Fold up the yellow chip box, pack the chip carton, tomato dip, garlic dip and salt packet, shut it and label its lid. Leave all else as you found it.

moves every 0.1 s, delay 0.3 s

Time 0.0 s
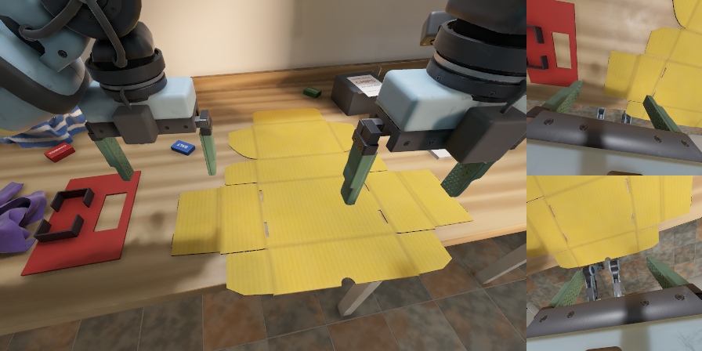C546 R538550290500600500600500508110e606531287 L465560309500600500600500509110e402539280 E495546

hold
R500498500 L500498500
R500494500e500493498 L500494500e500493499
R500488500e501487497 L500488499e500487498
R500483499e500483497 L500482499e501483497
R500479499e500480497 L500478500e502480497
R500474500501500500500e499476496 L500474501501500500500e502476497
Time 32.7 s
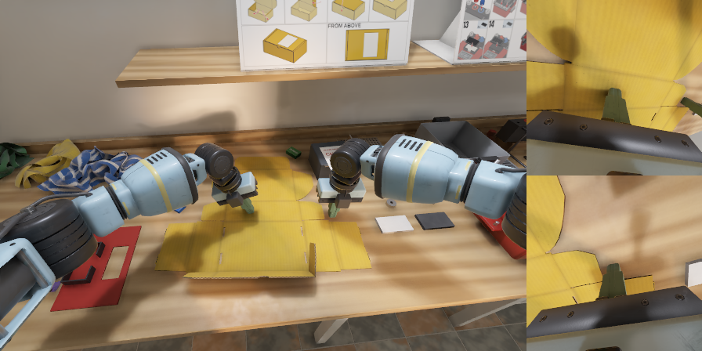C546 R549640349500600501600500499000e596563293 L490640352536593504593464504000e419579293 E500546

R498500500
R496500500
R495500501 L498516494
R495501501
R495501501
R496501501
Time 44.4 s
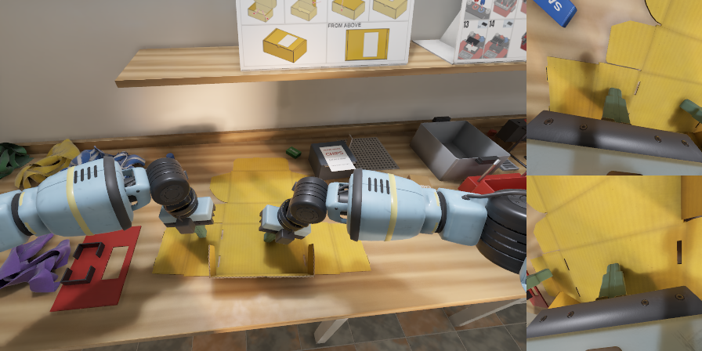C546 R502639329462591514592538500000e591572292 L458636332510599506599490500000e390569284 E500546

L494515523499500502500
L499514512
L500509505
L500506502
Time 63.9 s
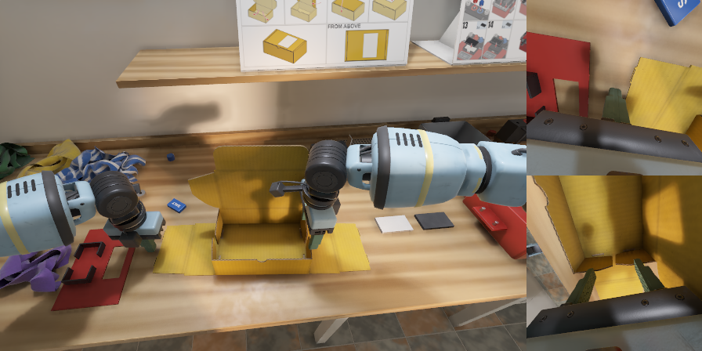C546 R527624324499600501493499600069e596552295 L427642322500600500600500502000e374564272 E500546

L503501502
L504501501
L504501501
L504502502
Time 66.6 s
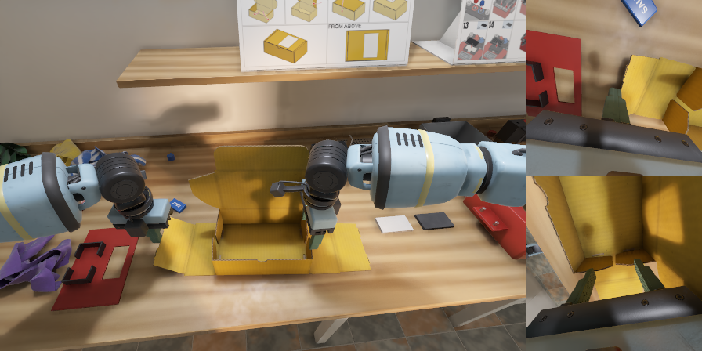C546 R527624324499600501493499600069e597552295 L435630322499600500600501502000e376561275 E500546

L520509502500500487500
L511512501500500485500e491506489
L505513501500500483500
L502513502501500483500
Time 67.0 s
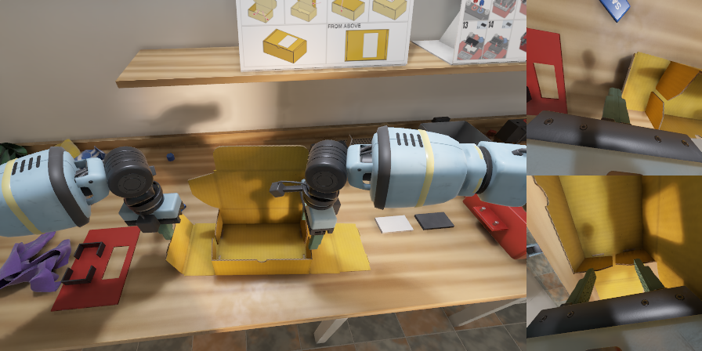C546 R527624324499600501493499600069e596552295 L444627323509600500600491502000e378562277 E500546

L501513502501500484500
L501513501500500485500
L502512501499500491500
L501505503500500497500
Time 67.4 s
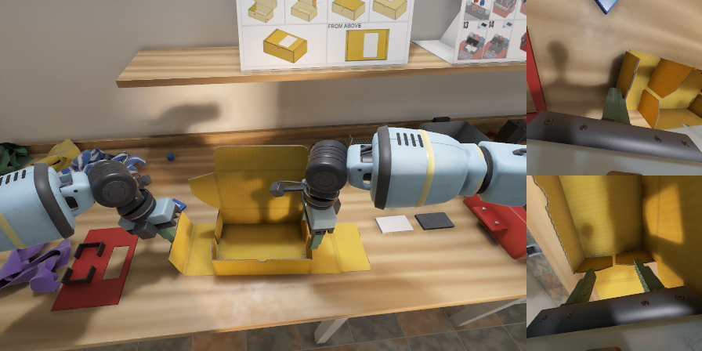C546 R527624324499600501493499600069e597552295 L446632323532595501595468502000e374565271 E500546

hold
hold
L500491502500500500540
L502481502500500499540
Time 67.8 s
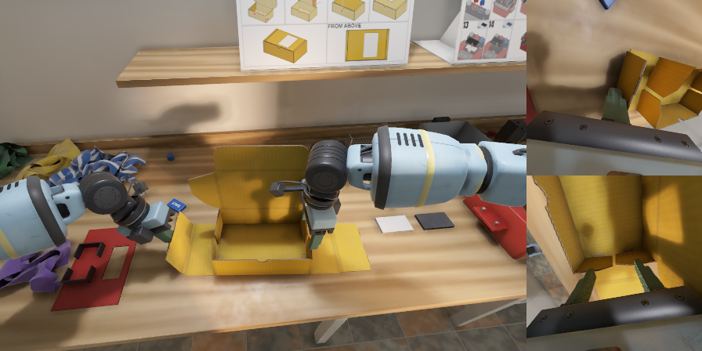C546 R527624324499600501493499600069e597552295 L446635322543590501590457502000e372568267 E500546

L510477502500500497539
L520478503500500496500
R500516501 L528481503500500495500
L533486503500500495500e510499513
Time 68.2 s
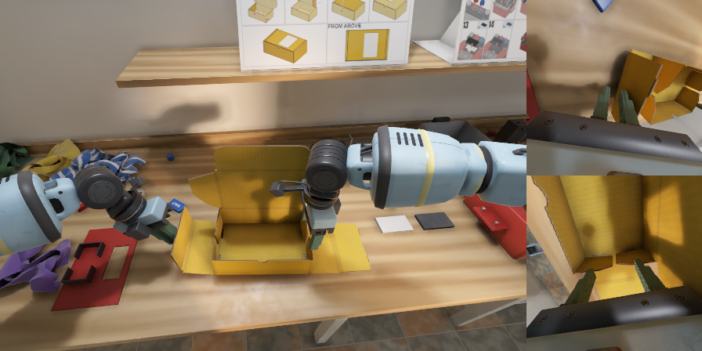C546 R527624324499600500493500600070e597552295 L446629323544590501590456501024e371566267 E500546

L535493502500499496500
L535498502500499496500
L531502502499500497500
L527505503
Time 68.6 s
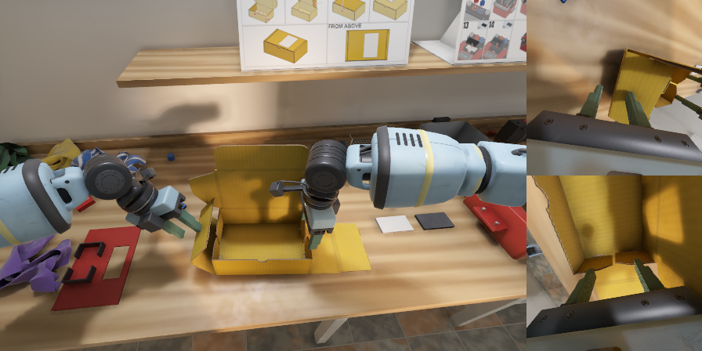C546 R527624324499600501493499600069e597552295 L456622323549587501587451501041e374565270 E500546

L521507503500500502500
L515509503501499506500
L509509502502499512500
L504509503503499517500
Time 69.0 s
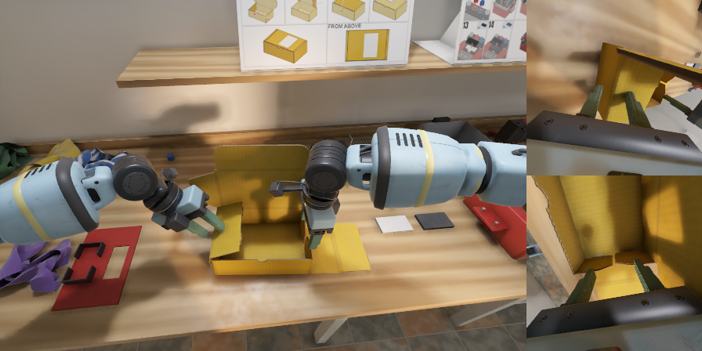C546 R527624324498600501493499600069e597552295 L471622323552585501585448502041e380568276 E500546

L502510504505498518500e519490518
L501510505508498518500
L500511505510498517500
L500511506511497516500
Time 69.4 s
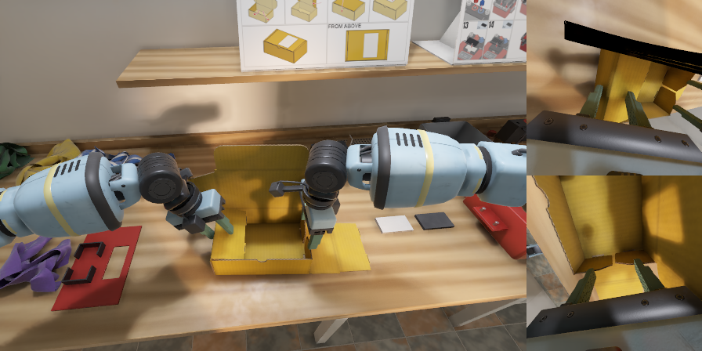C546 R527624324498600501493499600069e597552295 L475625324535593506593464502042e387567283 E500546

L500510506513497514500
L500509506515498512500
L499509507516499508500
L499508508518500505500
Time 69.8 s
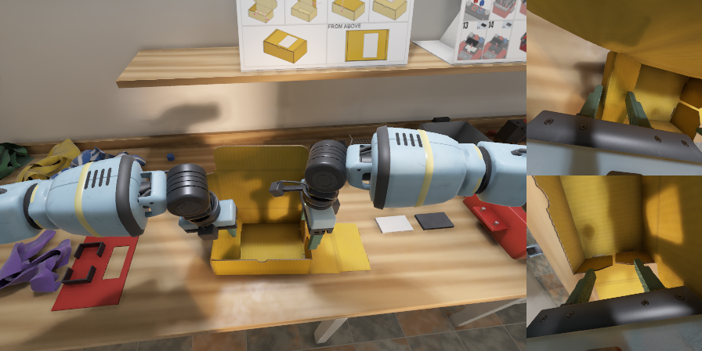C546 R526624324498600501493499600069e596552295 L475629325512597522599488502042e395565289 E500546

L500507508519500503500
L500505508517499502500e504508500
L500503506510500501500
L500502503504500501500
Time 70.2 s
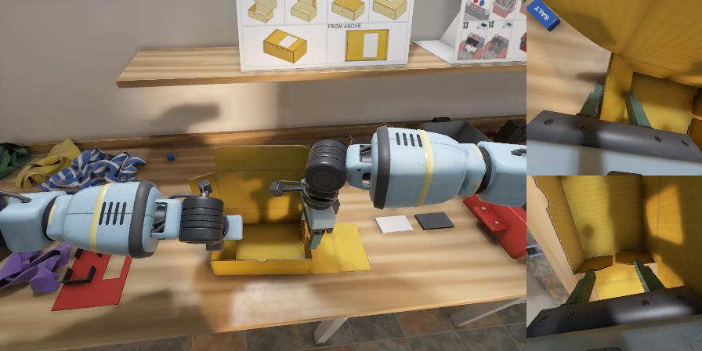C546 R526624324498600501493499600069e596552295 L475632328501589547600498501042e400567290 E500546

hold
hold
L496504502499500500496
L492506503
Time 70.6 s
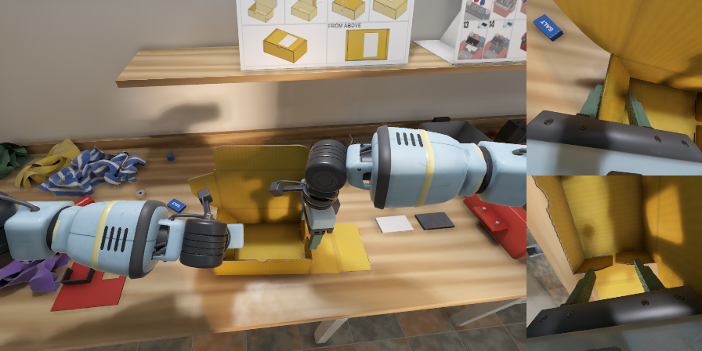C546 R526623324498600501493499600069e596552295 L475632329500581558600499502042e400570290 E500546

L490506503499500501496
L491505504500500501500
L492505504500499501496
L493505504500499501500
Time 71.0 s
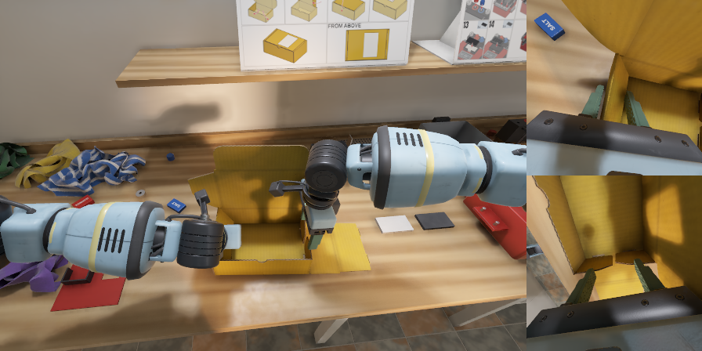C546 R526623324498600501493499600069e596552295 L473633329500582558600499501035e399570289 E500546

L494505503500499501496
L495505503
L496504503500499502496
hold
